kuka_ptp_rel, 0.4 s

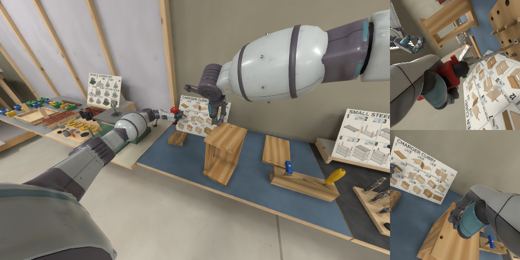R joints 138 1 -111 94 -105 71 -81, 697 251 1107, 1 1 -100, 100 -1 1, 0, tips 18 55 146, 33 59 153, 5 62 154. L joints 63 53 -28 47 -28 72 -2, 862 584 981, 96 -27 -3, 26 96 -11, 0, tips 13 -57 141, 27 -38 131, 8 -44 97. Torso joints 473. Base. Head 33 36. Camera 192 46 1450, 68 44 -59, 54 -84 0

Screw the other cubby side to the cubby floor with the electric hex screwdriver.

R: PTP_REL {A1 0.09, A2 0.16, A3 0.01, A4 0.34, A5 -0.07, A6 0.02, A7 0.20}
R: SET_thumb({thumb_x 2.4, thumb_y 13.5, thumb_z -4.6})
R: SET_index({index_x -1.5, index_y -9.9, index_z -4.9})
R: SET_middle({middle_x 0.3, middle_y -5.1, middle_z -3.1})
L: PTP_REL {A1 -0.30, A2 0.74, A3 0.22, A4 1.56, A5 0.16, A6 -0.76, A7 0.80}
